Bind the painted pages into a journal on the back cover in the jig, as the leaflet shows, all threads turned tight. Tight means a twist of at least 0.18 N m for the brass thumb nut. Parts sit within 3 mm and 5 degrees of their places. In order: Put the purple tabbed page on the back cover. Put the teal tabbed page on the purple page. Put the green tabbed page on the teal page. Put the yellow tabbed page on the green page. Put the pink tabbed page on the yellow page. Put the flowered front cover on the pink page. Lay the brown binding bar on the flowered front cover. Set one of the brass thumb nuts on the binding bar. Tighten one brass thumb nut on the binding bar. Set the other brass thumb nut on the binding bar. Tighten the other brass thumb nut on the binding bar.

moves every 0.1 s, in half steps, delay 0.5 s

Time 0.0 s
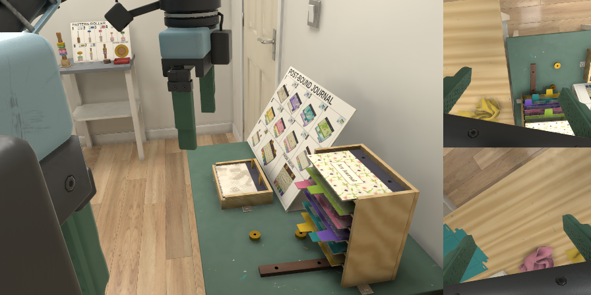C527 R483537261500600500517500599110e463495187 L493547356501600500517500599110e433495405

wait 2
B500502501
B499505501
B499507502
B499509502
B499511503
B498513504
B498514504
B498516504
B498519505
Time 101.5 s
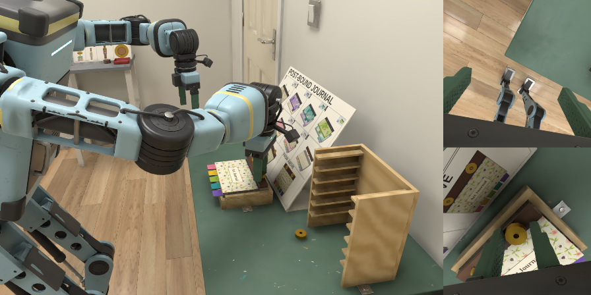C527 R523621441499600500467500406032e473563382 L472600513500600500542500409110e422545572

hold
hold
R500500500500508500500
R500500500500546500497
R500500500500586500500
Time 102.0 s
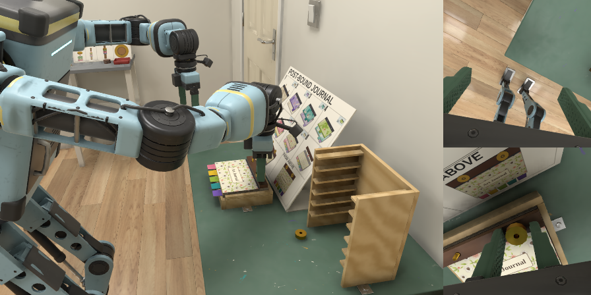C527 R523621441499600500494500400032e474562382 L472600513500600500542500409110e422545572

R500500500499604499500
R500500500499608499500
R500500500500608500500e497506503
R500500500499608501500
R500500500499606501500
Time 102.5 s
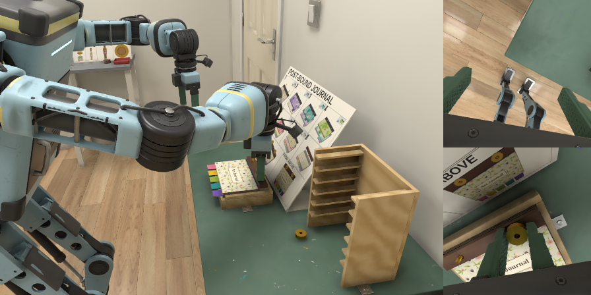C527 R523621441499600500480500402025e474563382 L472600513500600500542500409110e422545572

R499500499499608501500
R499500499497608500500
R499500499497608500500
R500500500500608500500e497510503
R500500500500608500500
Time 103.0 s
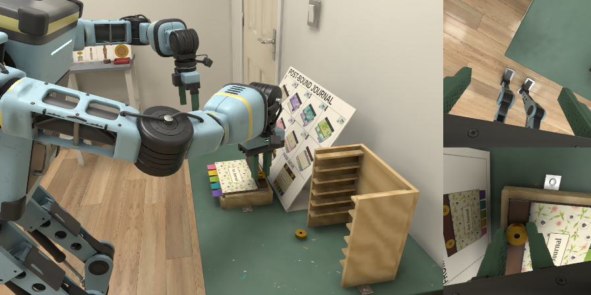C527 R523621441499600500407500464025e472566383 L472600513500600500542500409110e422545572

R500500500500608500500
R500500500499608501500
R500500500497608500500
R500500500497610500500
R499500501499608499500e492510506
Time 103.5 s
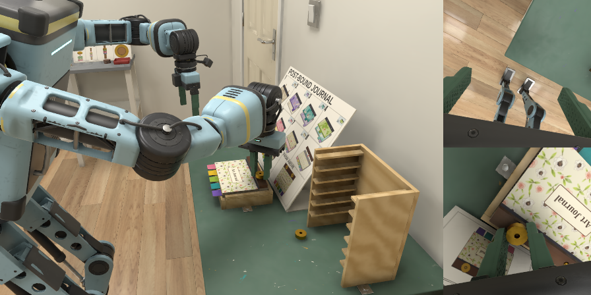C527 R523622441499600500414499551025e471569385 L472600513500600500542500409110e422545572

R499500501500606500500
R500500500500606500500
R500500500499608501500
R500500500497608500500
R500500500499608499500
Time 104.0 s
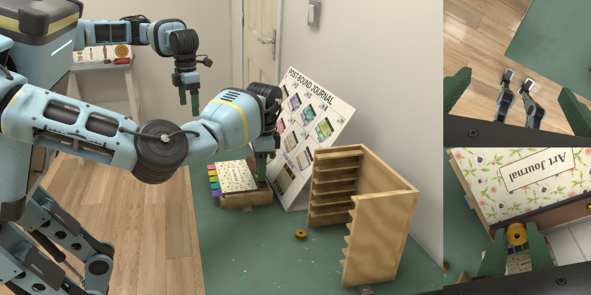C527 R523622441499600500508500600025e469573387 L472600513500600500542500409110e422545572

R500500500500608500500e491512510
R499498501500608500500
R499498501497608500500
R500500500499600501500
R500500500500562500500
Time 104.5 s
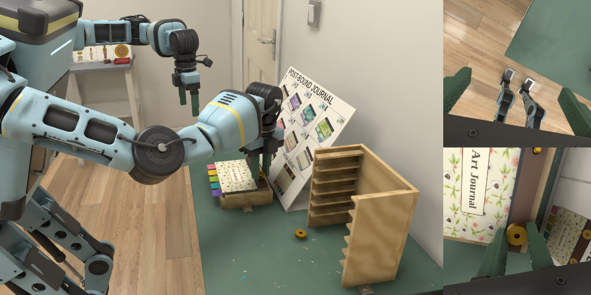C527 R523622441499600500589501546025e466577390 L472600513500600500542500409110e422545572

R500498500500522500500
hold
hold
hold
hold
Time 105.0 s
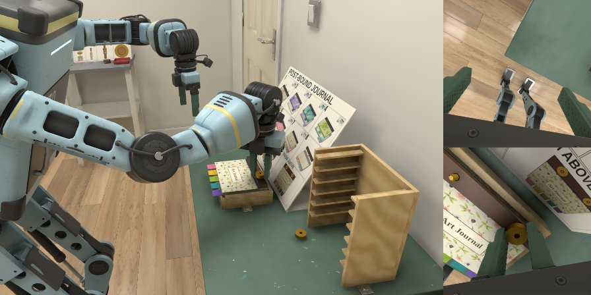C527 R523622441499600500587501451025e463580395 L472600513500600500542500409110e422545572

R500498500500500500500
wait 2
R500498500500482500507
R500498500500460500500
R500498500500432500500e510490482
R500500500501410501500
R500500500501400501500
R500500500501398501500
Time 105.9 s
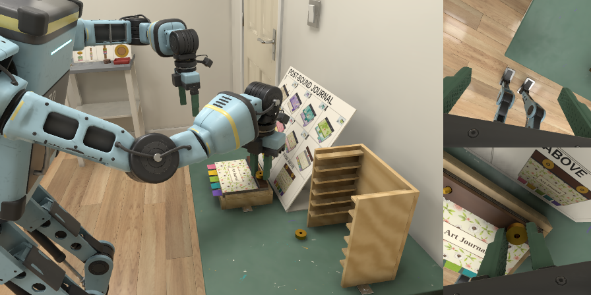C527 R523622441499600500582501443025e463581395 L472600513500600500542500409110e422545572

R499500499501398499500
R499500499503396500500
R500500500501396501500e512482484
R501500499500396500500
R500500500500396500500
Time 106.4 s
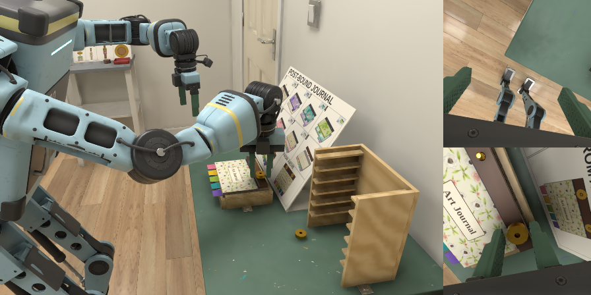C527 R523621442499600500600501506032e465578392 L472600513500600500542500409110e422545572

R500500500501394501500
R500500500501396501500
R500500500501396501500
R500498500503396500500
R500500500501396499500e509482490
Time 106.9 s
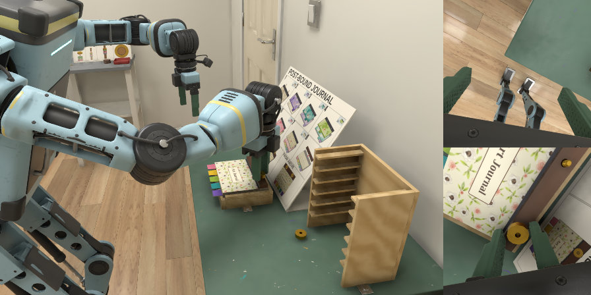C527 R523621441500600500551500586032e468574388 L472600513500600500542500409110e422545572

R500502500500396500500
R501500501500396500500
R500502500501394501500
R500498500501396501500
R500498500501396499500
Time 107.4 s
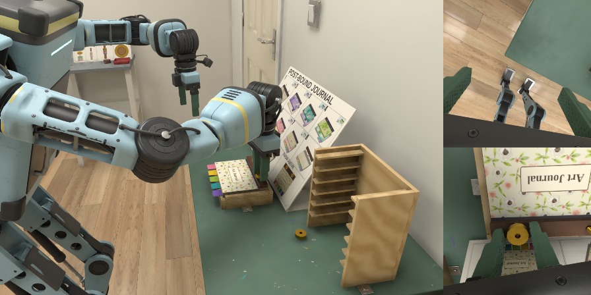C527 R523621441499600501457499590032e470571385 L472600513500600500542500409110e422545572

R500500500501398499500
R499500499500396500500
R500500500501396501500e507484495
R500500500501396501500
R500500500500396500500
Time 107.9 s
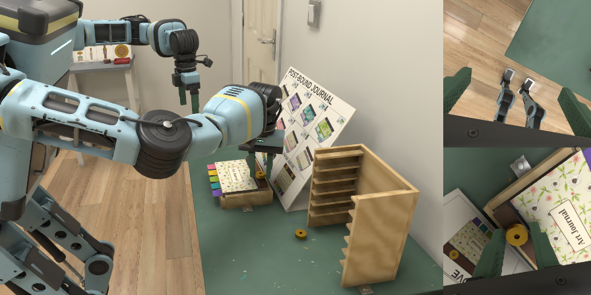C527 R523621441499600500401499514032e472567384 L472600513500600500542500409110e422545572

R500500500501396499500
R500500500503404500500
R500500500501440501500
R500500500500478500500
hold
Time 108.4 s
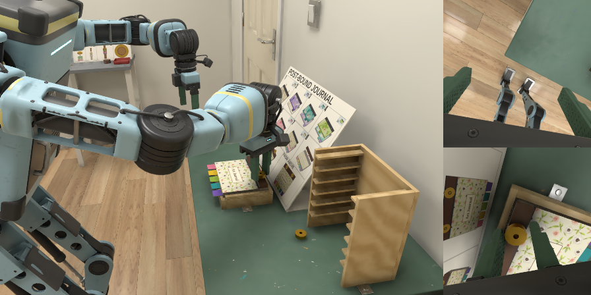C527 R523621441499600500432499426032e473564383 L472600513500600500542500409110e422545572

R500500500500500500491
hold
hold
hold
R500500500500508500500
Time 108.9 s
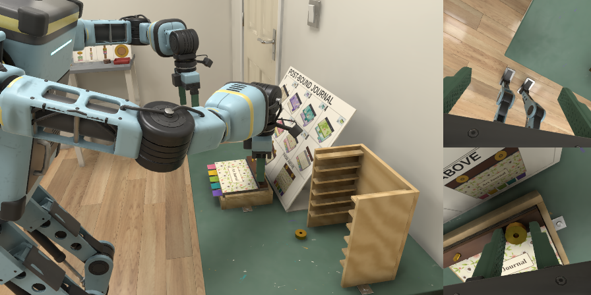C527 R523621441499600500492500400032e473563382 L472600513500600500542500409110e422545572

R500500500500546500497
R500500500499586499500e499502501
R500500500497604500500
R501500499499606501500
R500500500500608500500
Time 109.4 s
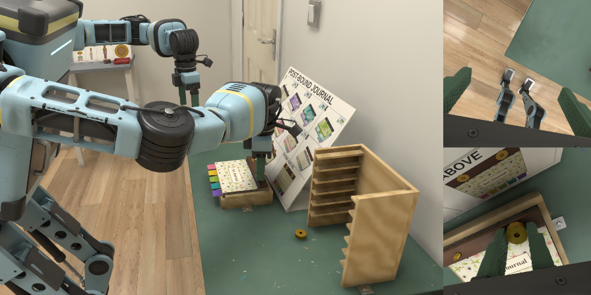C527 R523621442499600500492500400025e473563382 L472600513500600500542500409110e422545572

R500500500499608499500
R499500499499606501500
R499500499499606501500e497508503
R499500499497608500500
R499500499497608500500
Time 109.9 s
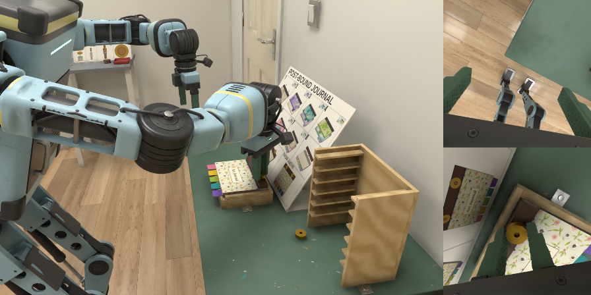C527 R523621442499600500435500424025e473564383 L472600513500600500542500409110e422545572

R499500499500608500500
R499500499500606500500
R499500499499606501500
R499500499499608501500e496508507
R497500500499608501500
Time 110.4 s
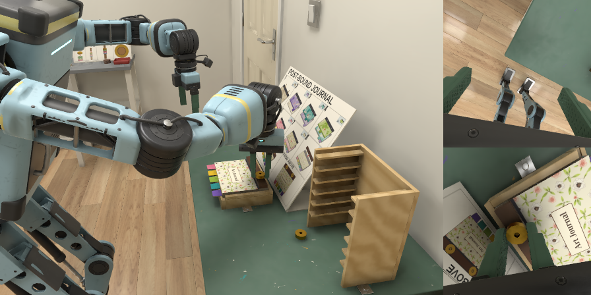C527 R523621442499600500403499525025e472567384 L472600513500600500542500409110e422545572

R497500500497606500500
R499500501497606500500
R499500501500608500500
R499500501500608500500
R499500501499608501500e494510510
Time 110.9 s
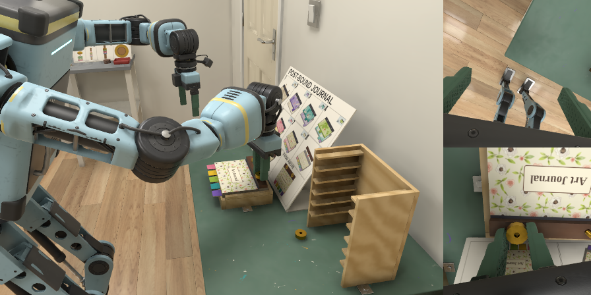C527 R523622441499600501469499595025e470571386 L472600513500600500542500409110e422545572

R499500501499608501500
R499500501497606500500
R500498500499606499500
R500498500500608500500
R500500500500608500500
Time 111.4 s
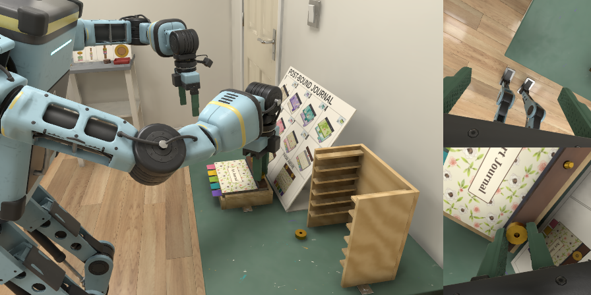C527 R523622441500600501564500577025e467575388 L472600513500600500542500409110e422545572

R500500500499600501500e492508515
R500498500499564501500
hold
hold
R500498500500500500500
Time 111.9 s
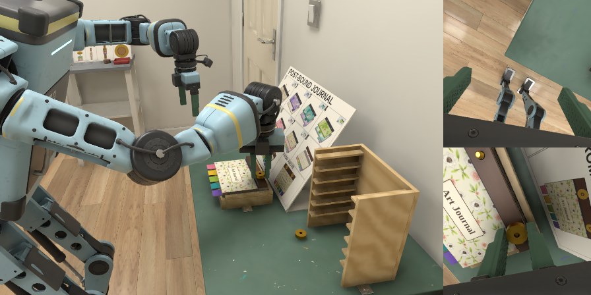C527 R523622441499600501599501487025e465579392 L472600513500600500542500409110e422545572

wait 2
R500500500500482500507
R500500500500460500500
R500498500501432499500
R500500500501410499500
R500502500500400500500
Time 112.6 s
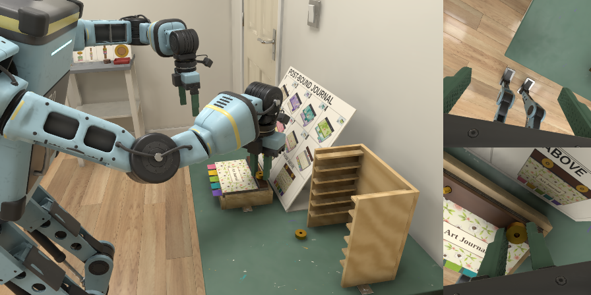C527 R523622441499600500582501442025e463580394 L472600513500600500542500409110e422545572

R500502500501396501500e513482482
R500500500501396501500
R500498500501396501500
R500500500501396501500
R500500500501396499500
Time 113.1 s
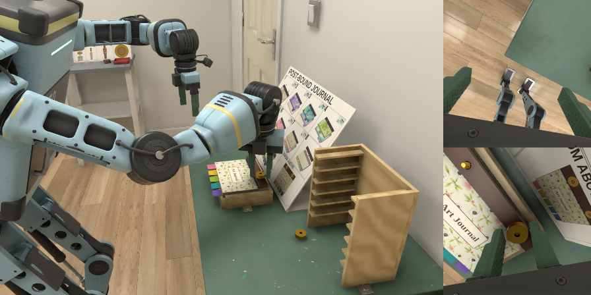C527 R523621441500600500599500486032e465579392 L472600513500600500542500409110e422545572

R499500499501396499500
R500498500501396501500e511482488
R500500500501398501500
R500502500500396500500
R500500500500396500500
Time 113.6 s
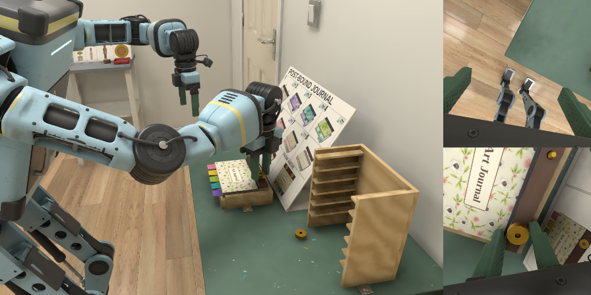C527 R523621441499600500567500574032e468575389 L472600513500600500542500409110e422545572

R500498500501398501500
R500500500501396501500
R500500500501396499500e508482491
R500500500501396499500
R500498500501396501500
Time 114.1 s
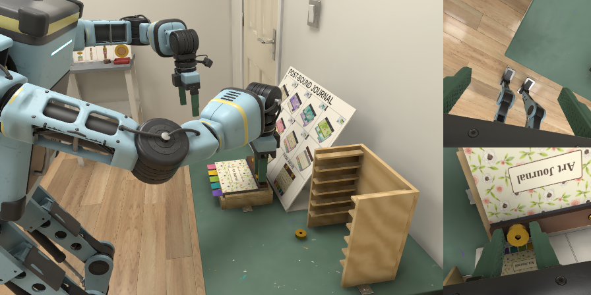C527 R523622441499600500485500599032e470572386 L472600513500600500542500409110e422545572

R500502500501396501500
R500500500500396500500
R500500500501394499500
R500500500503396500500
R500500500501396501500
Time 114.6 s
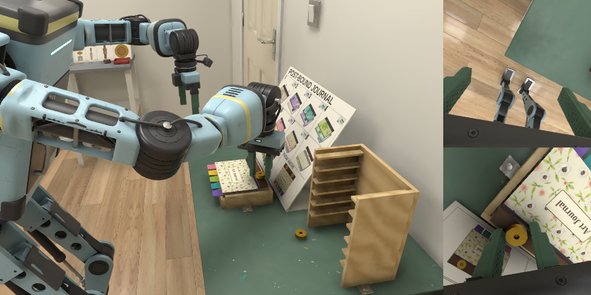C527 R523621441500600500406500535032e471567384 L472600513500600500542500409110e422545572

R500500500500396500500
R500500500501396499500e507484495
R500500500501404499500
R500498500500438500500
hold
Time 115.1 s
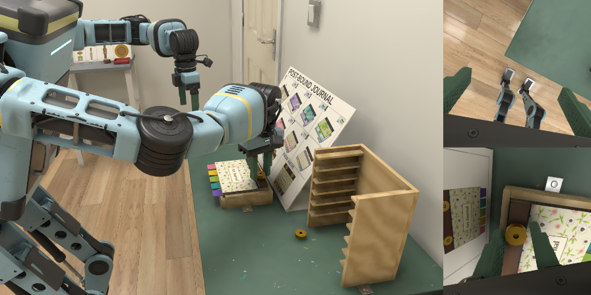C527 R523622441499600501419500441032e473565383 L472600513500600500542500409110e422545572

hold
R500500500501500501491
hold
R500500500500500500500
hold
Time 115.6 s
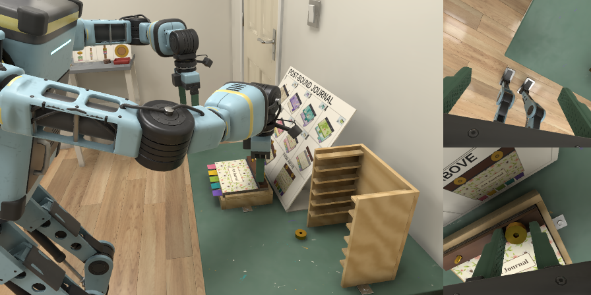C527 R523622441500600500490500401032e474562382 L472600513500600500542500409110e422545572

R500500500500508500500
R500500500500546500497
R500500500499586499500
R500500500497604500500
R500500500499606501500
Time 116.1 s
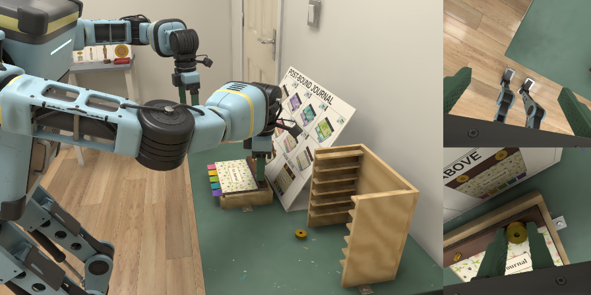C527 R523621442499600501491500400025e474562382 L472600513500600500542500409110e422545572

R500500500500608500500e499508501
R500500500497610500500
R499500499497606500500
R499500499500606500500
R501500499500608500500
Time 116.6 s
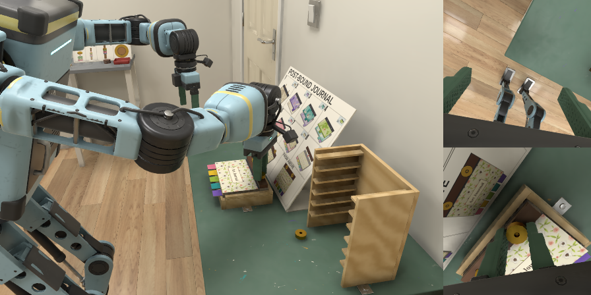C527 R523622442499600500443500418025e473564383 L472600513500600500542500409110e422545572

R499500499499608501500
R499500499499608501500e497508503
R499500499499608501500
R499500499497608500500
R499500499497606500490
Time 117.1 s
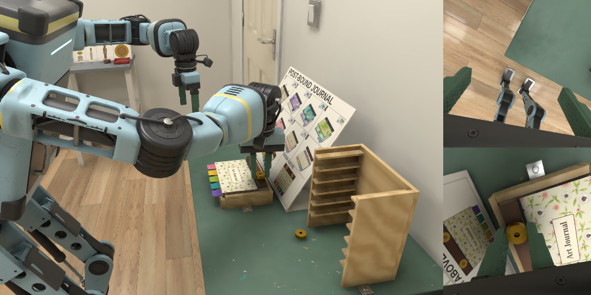C527 R523622442500600501400500504025e472567383 L472600513500600500542500409110e422545572

R497500500499606501500
R497500500500608500500
R497500500500608500500e493512507
R499500501499608501500
R499500501499608501500
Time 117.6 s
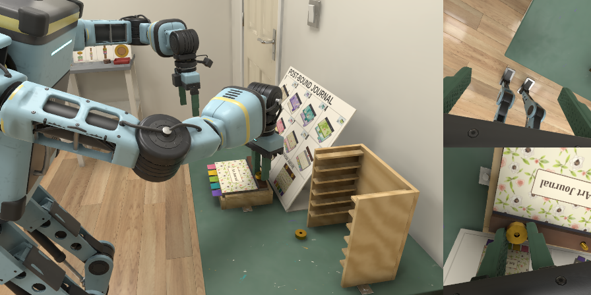C527 R523622441500600500451499587025e470570385 L472600513500600500542500409110e422545572

R499500501499606501500
R499500501497608500500
R499500501497610500500e492512512
R499500501499610501500
R499500501500602500500
